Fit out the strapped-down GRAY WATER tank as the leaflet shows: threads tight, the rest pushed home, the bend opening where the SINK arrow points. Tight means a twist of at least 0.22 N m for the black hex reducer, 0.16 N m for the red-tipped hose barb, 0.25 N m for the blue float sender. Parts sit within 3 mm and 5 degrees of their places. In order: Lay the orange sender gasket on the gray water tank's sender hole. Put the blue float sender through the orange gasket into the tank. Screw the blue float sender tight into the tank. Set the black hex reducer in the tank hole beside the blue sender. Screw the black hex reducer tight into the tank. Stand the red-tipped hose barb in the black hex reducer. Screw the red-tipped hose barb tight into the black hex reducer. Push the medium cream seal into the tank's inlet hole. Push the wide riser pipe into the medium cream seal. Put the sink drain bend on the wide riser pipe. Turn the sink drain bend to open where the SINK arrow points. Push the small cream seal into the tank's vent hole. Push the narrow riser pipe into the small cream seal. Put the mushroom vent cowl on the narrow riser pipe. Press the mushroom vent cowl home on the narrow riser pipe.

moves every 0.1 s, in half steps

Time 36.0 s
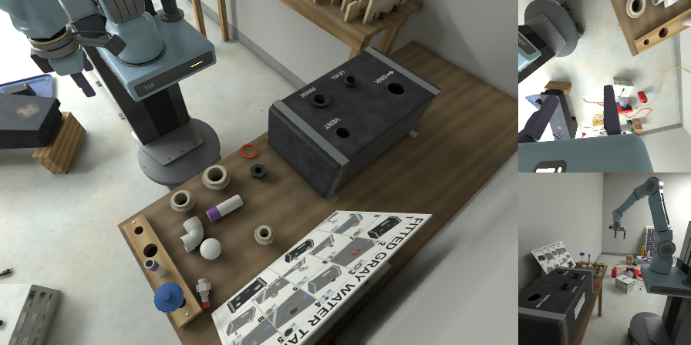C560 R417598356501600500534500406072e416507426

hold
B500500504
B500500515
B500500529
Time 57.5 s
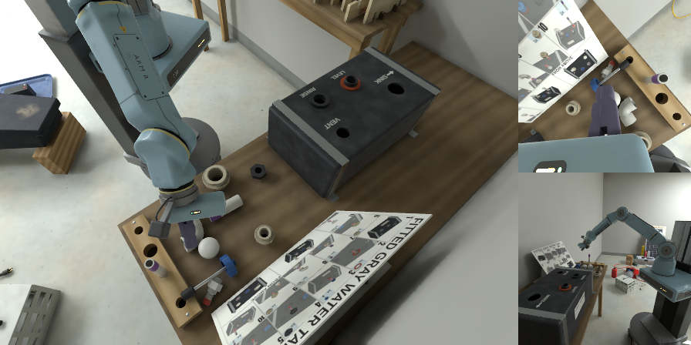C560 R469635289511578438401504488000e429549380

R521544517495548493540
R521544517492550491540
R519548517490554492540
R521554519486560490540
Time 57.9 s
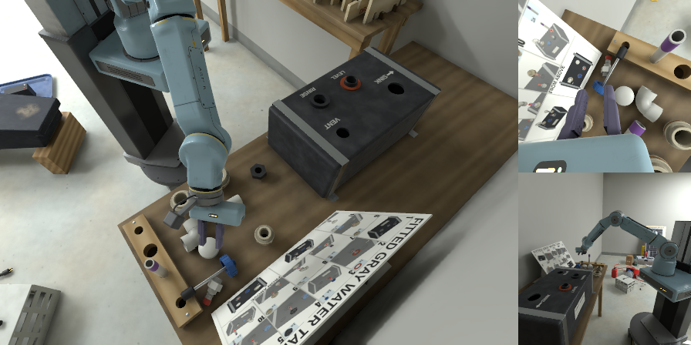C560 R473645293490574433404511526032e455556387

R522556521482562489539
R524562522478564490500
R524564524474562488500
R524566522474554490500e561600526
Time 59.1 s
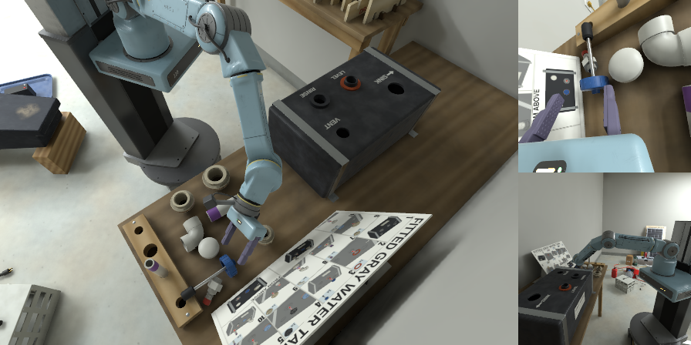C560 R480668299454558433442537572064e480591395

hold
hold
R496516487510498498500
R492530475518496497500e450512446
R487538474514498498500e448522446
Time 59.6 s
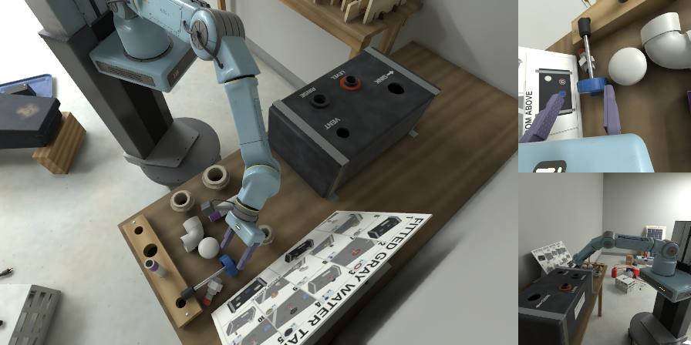C560 R479671296456563436441533574064e475592390

R491540481508500499500e461532464
R494538487
R494528487
R499514492
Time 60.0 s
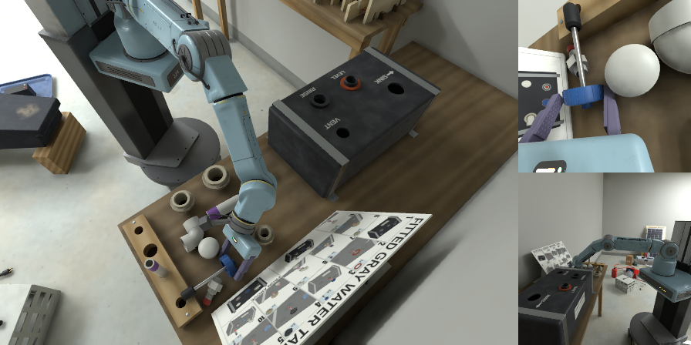C560 R477679293456566439441530575064e469599384

hold
hold
R500500500500500500460
R500500500500500500460
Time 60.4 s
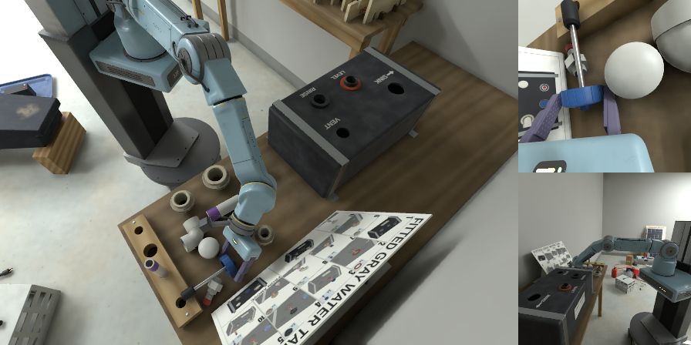C560 R477679292456566439441530575063e469600384

R500500500500500500460
R500500500498500500460
R500500500500500500490
R500500500500500500490
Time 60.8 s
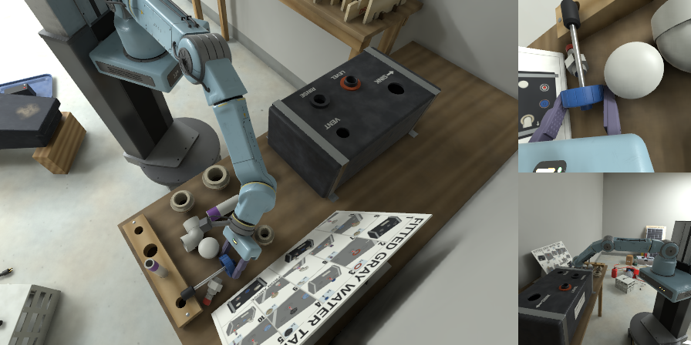C560 R477679292456565439441531575053e469600384

R500500500500500500490
hold
hold
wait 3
R507474507500498500500
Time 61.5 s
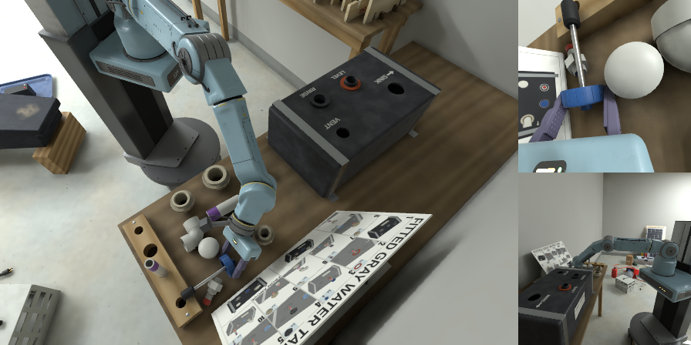C560 R477679292456565439441531575052e469600384

R515448516503494504500
R533424525512476512500
R546420531524458522500
R557412535529444529500
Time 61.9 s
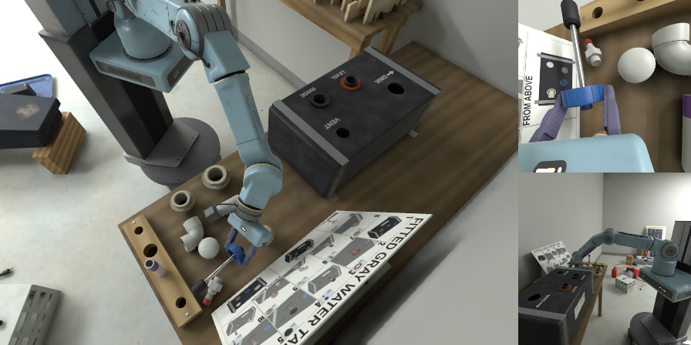C560 R484665298461567437426518565052e471584387

R557418539530438533500
R560420542528432536500
R561422546528428536500
R563424550527424538500
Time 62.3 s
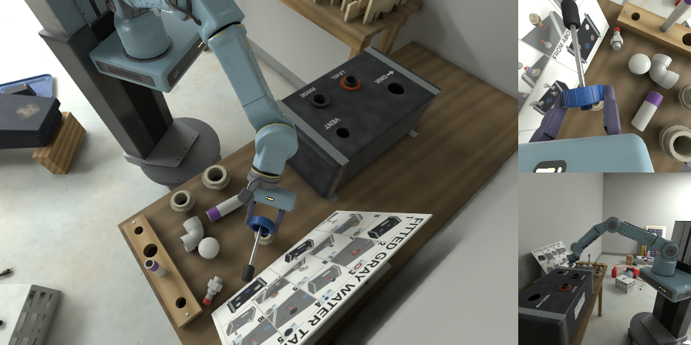C560 R497647307475573436403484519052e467564392

R559430551523422539500
R560432553519418541500
R560434555515416540500
R558442555511418539500
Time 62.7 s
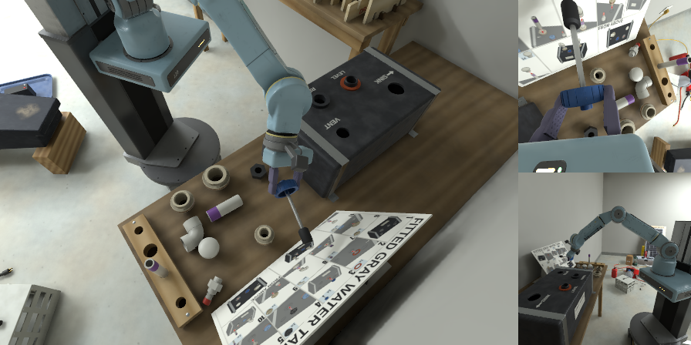C560 R510632319492577436420457458052e461550396

R557446557507418539500
R555448558503416540500
R557450559501416538500
R555454562497416539500
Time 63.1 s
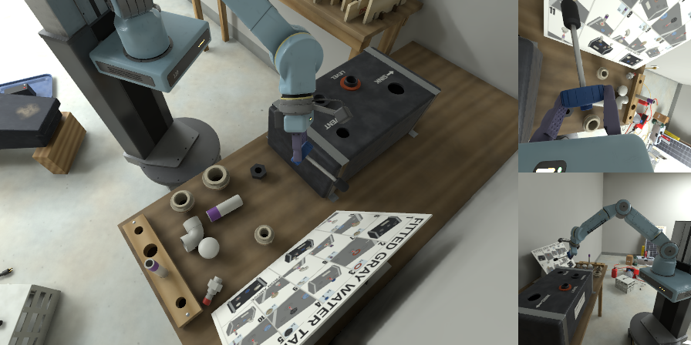C560 R521622331507578438468443424052e455542399

R556456563492416538500
R556458567488414537500e480480503
R555460570484416535500e482484501
R555464574479414534500
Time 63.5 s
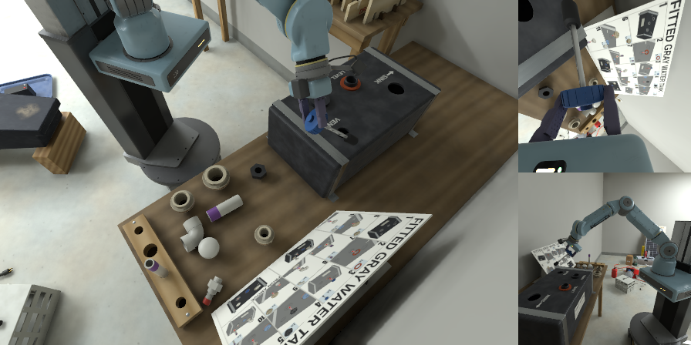C560 R533612346524578443535438430052e451537400

R556466578477416532500
R557468582473416533500
R557472584469416532500
R556476588464418528500
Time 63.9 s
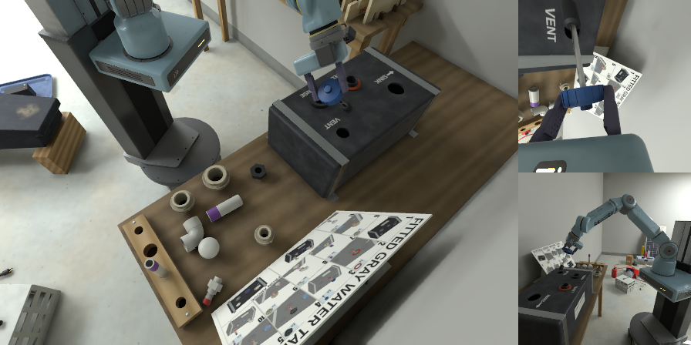C560 R547604366542575449583446489052e450535402

R556480592462420527500e510500508
R557484596460422525500e515504507
R553490596459428523500e520504513
R551492599459432519500e527502518
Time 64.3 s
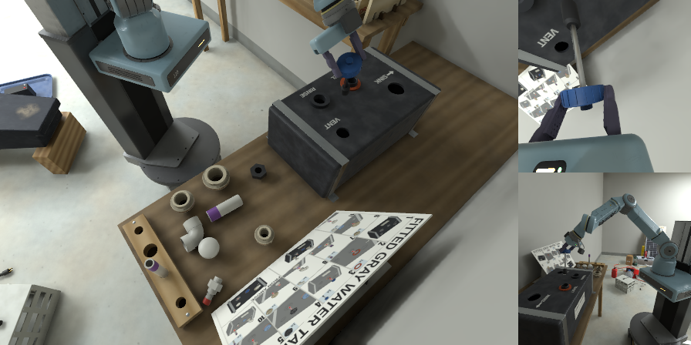C560 R557601384555571455582465546052e454535405

R550496599458438517500e530504521
R547500595462446515500e532506523
R542502592466454512500e535508524
R528500568481474505500
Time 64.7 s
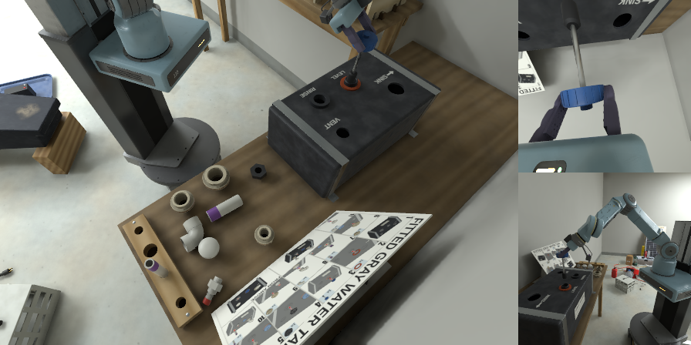C560 R568601408566565462551497586052e461536410

R516500544494490501500
R508500523
R504500511
hold
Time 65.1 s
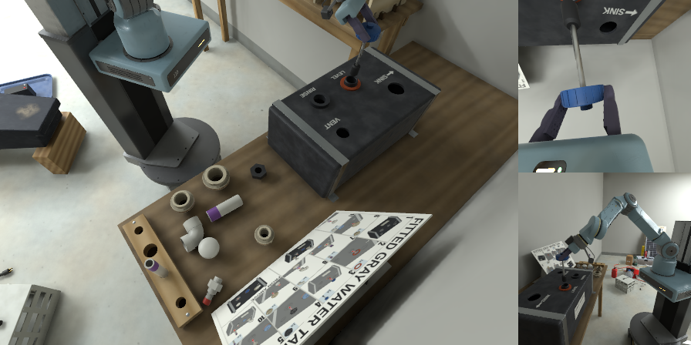C560 R571601414567564464547500588052e463536412

hold
hold
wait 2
R502508500
R502516500
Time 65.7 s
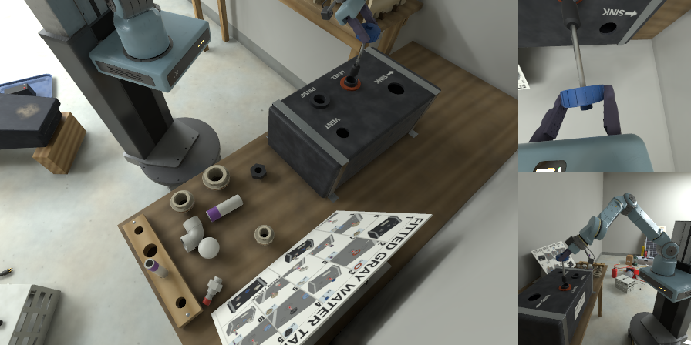C560 R571602414567564464548500588052e464537412

R502520500
R500518500
R500516500
R500518500
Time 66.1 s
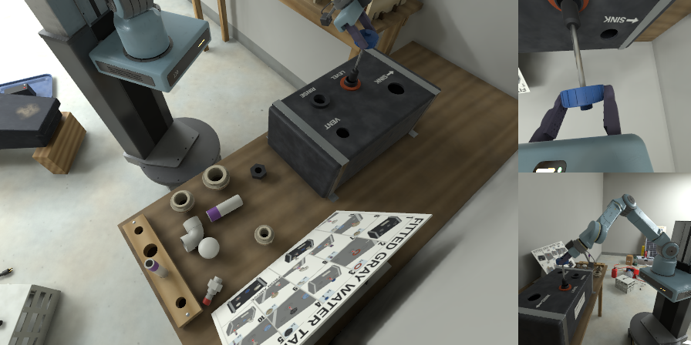C560 R571606414567564464548500588052e465538412

R500522500
R500526502e508516488
R500534502
R500540500
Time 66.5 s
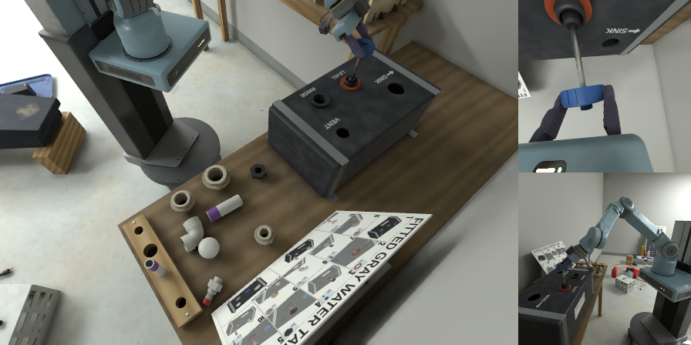C560 R571613414567564464548500588052e467542410

R500542500500500498500
R500542500
R500542500
R498540500e512528488
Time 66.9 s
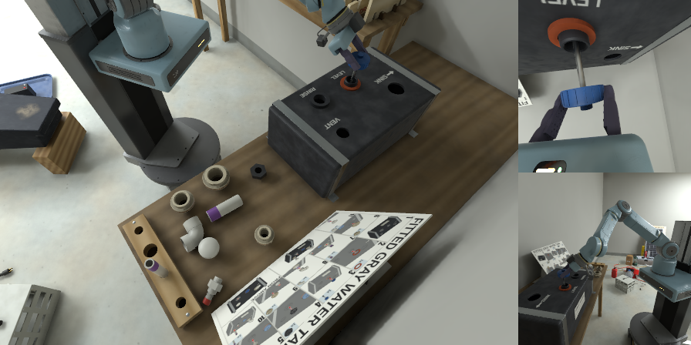C560 R571622414568564464548499588052e470546408

R498530500
R500520500
R500512500
hold
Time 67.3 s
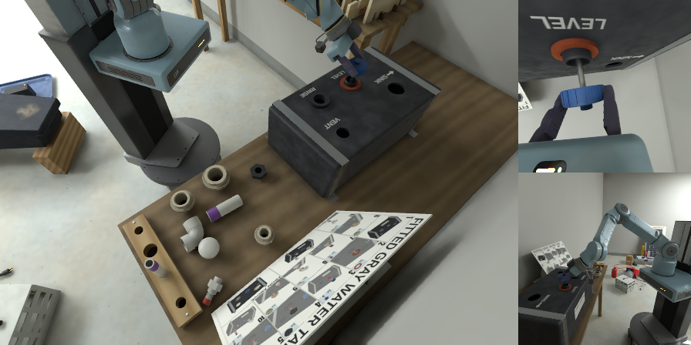C560 R571626414568564464548499588052e472550407

R500502500
hold
R500500500
hold
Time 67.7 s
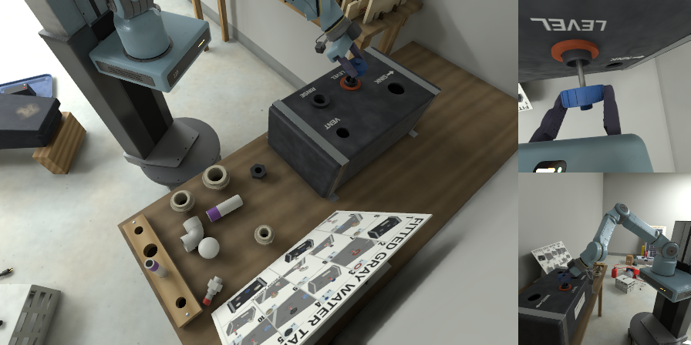C560 R571626414568564464548499588052e472550407

hold
hold
R500516500
R498532500
R498534500
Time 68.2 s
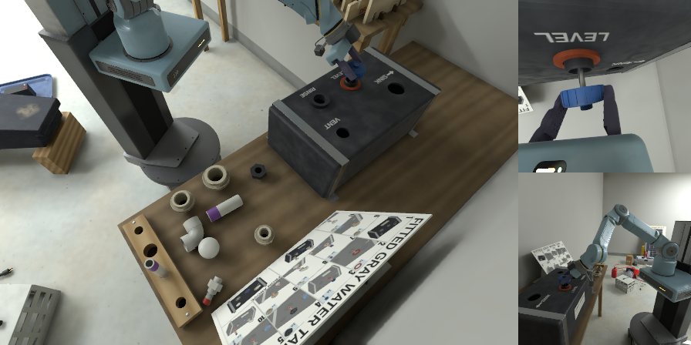C560 R571630414568564464548499588052e473552406

R498526500
R500522500e507518491
R500518500e505516491
R500514500
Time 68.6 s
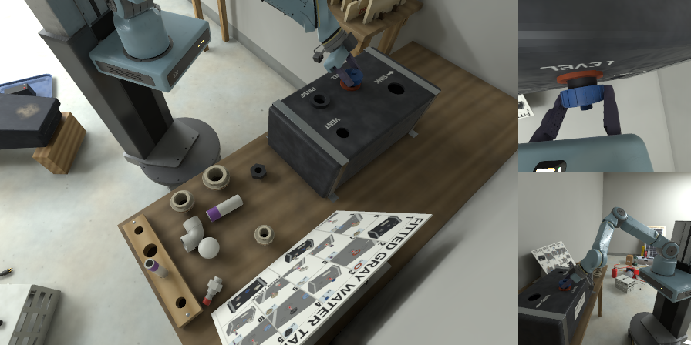C560 R571635414568564464548499588052e475556405

R500510500
hold
R500504500
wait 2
R500504500502500500512
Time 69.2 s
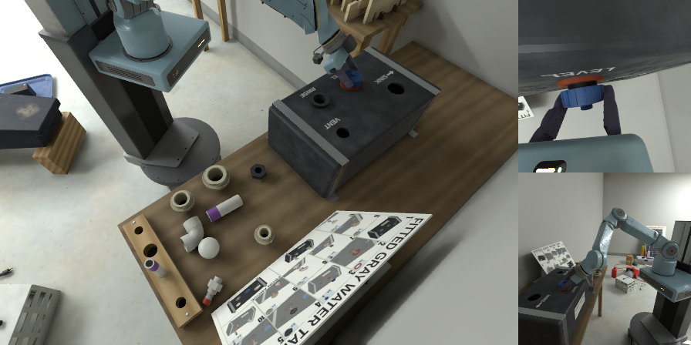C560 R571636414568564464548499588052e475557405

hold
hold
hold
R500500500503500508500
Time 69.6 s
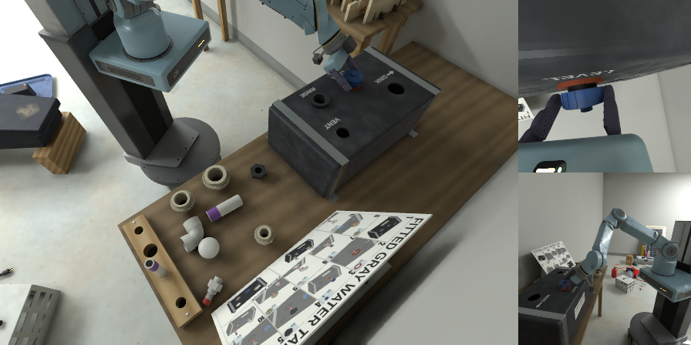C560 R571636415567565464548499588064e475557404

R501500504510500521500
R501498506515500528500e504492513
R501500506518500531500e505516493
R498504502518498535500e504538475
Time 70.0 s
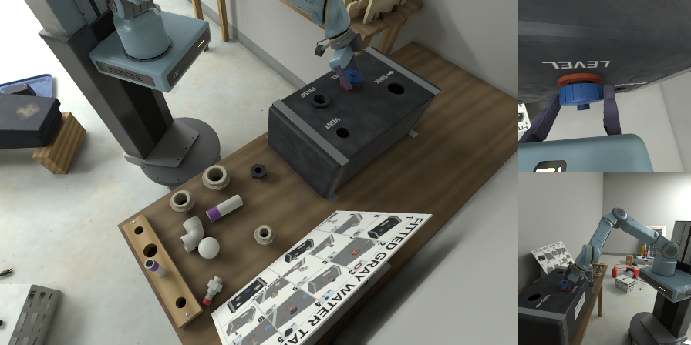C560 R571636415552581472548500588064e476557406

R495504505519488541500e504552467
R491504508522474545500
R485504507518456546500e512562476
R481504509514442546500e518564487
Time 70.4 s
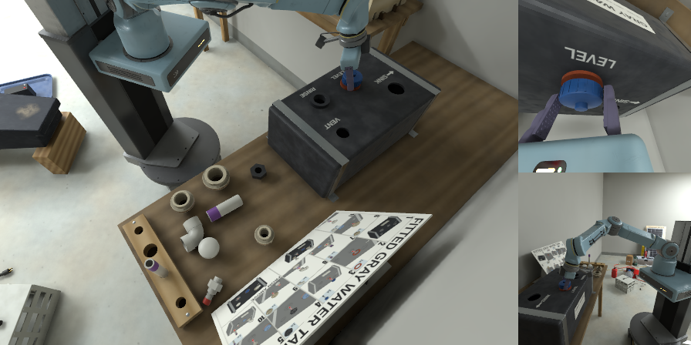C560 R569637417526596493525501597064e478568400

R476506504508436547500
R476504504504436546500
R484502501501450530500e528534520
R491500495500468512500e509522503
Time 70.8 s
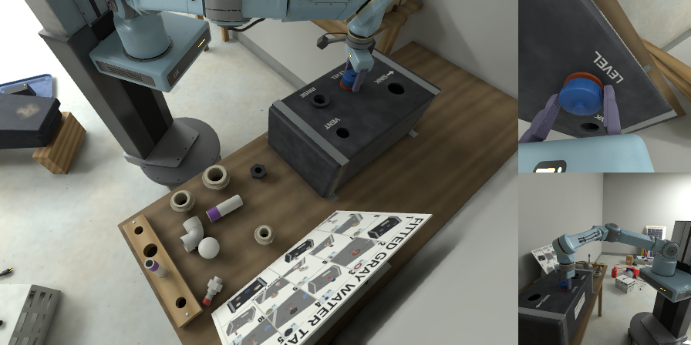C560 R565637417500600501484499599064e484578403

R494500491498486502500e499510494
R499500494498496500486
hold
R502500498
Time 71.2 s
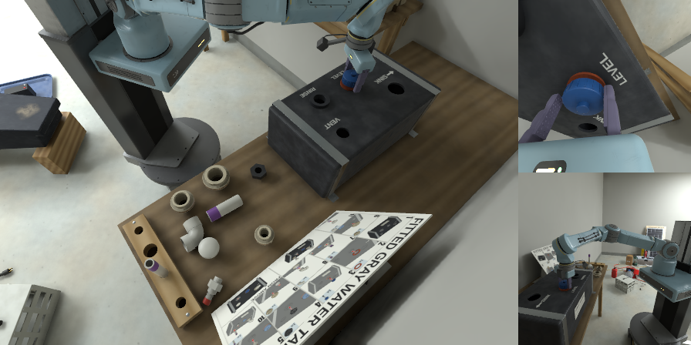C560 R565637416500600500480500598064e484579402

hold
hold
hold
hold
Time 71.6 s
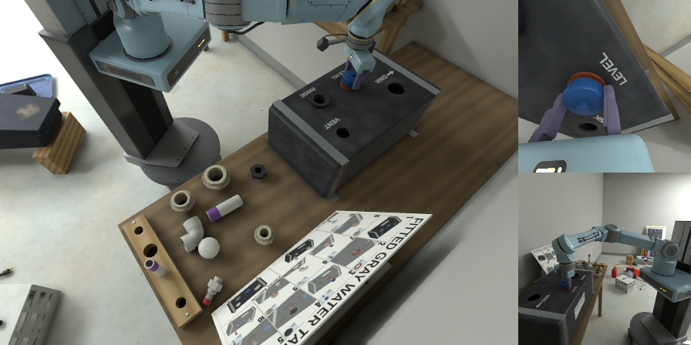C560 R565637416500600500480500598053e484580402

R500500498500500500495
hold
hold
R508500499500526500500
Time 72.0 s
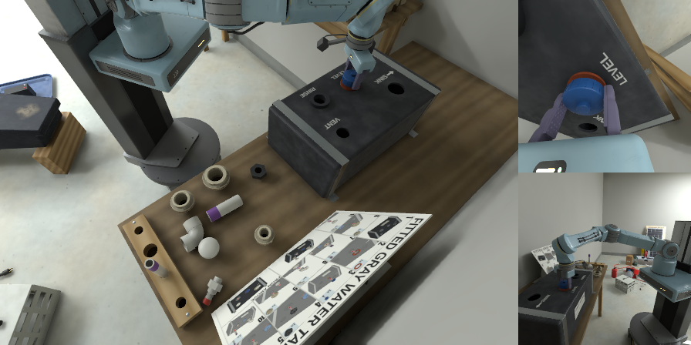C560 R565637416500600500482500598053e484579402

R516498499500554500500
R522498496500578500500
R525498494500594500500
R525498490500598500500
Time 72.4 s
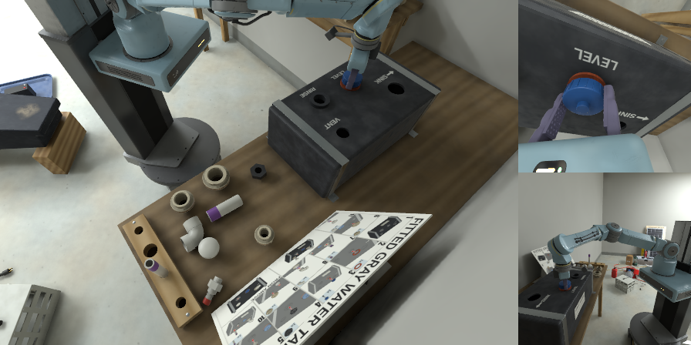C560 R569637416499600501542500591053e487577408

R524498484498600498500
R519498480498600498500
R516498477498600500500
R512498474498602500500
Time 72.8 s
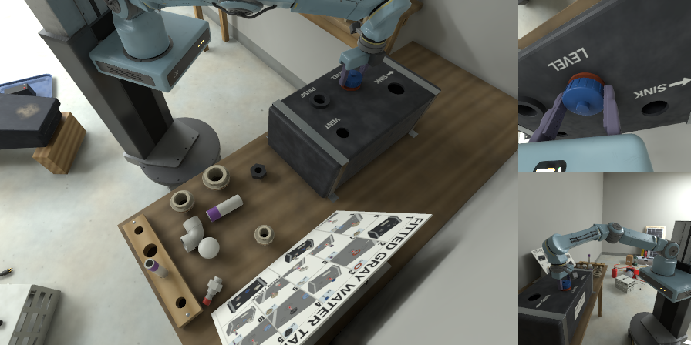C560 R573637413500600501593500537053e491577414

R507498472498604500500
R503498471498602500500
R497498472498600500500
R493498473498602500500
